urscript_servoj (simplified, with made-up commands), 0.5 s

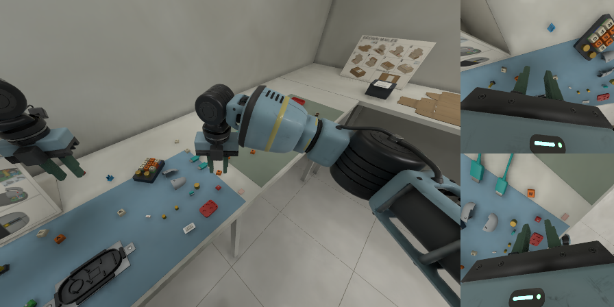R joints 115 3 -80 72 82 -96 68, 549 35 83, 0 2 -100, 0 -100 -2, 30. L joints 110 68 -67 101 88 -104 47, 492 417 129, 0 1 -100, 25 -97 -1, 30. Torso joints 354. Base. Head 0 43. Camera 215 -1 458, 73 0 -68, 0 -100 0
right: servoj([2.0097, 0.0523, -1.3912, 1.2493, 1.4340, -1.6836, 1.1847])
right: rq_move(186)
left: servoj([1.9195, 1.1864, -1.1691, 1.7663, 1.5408, -1.8104, 0.8165])
left: rq_move(185)
set_torso([0.354])
set_base([0.000, 0.000, 0.0000])
set_head([-0.0018, 0.7511])

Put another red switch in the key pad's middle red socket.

right: servoj([2.0102, 0.0507, -1.3921, 1.2461, 1.4337, -1.6841, 1.1833])
left: servoj([1.9135, 1.1408, -1.1740, 1.6505, 1.5030, -1.7981, 0.7404])
set_base([0.000, 0.000, 0.0008])
set_head([-0.0008, 0.7500])
